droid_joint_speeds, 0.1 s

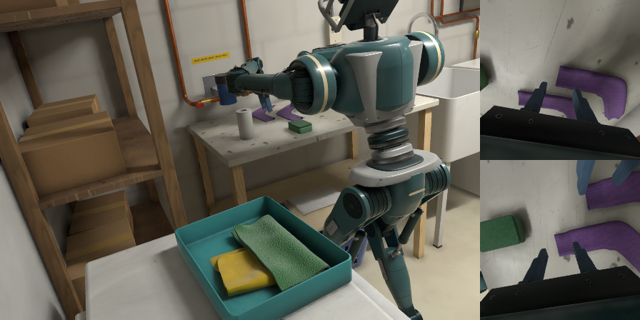R joints 91 19 -91 84 95 -75 -25, 506 9 947, 5 26 -96, 100 -1 5, 49. L joints 90 23 -89 63 97 -81 -51, 597 111 945, 6 -20 -98, 100 0 6, 50. Torso joints 366. Base. Camera -930 816 1390, 87 -31 -38, -38 -91 -14

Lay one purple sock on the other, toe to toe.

[0.00, 0.00, 0.00, 0.00, 0.00, 0.00, 0.00, 0.55, 0.00, 0.00, 0.00, 0.00, 0.00, 0.00, 0.00, 0.55, 0.000, 0.000, 0.000, 0.00]
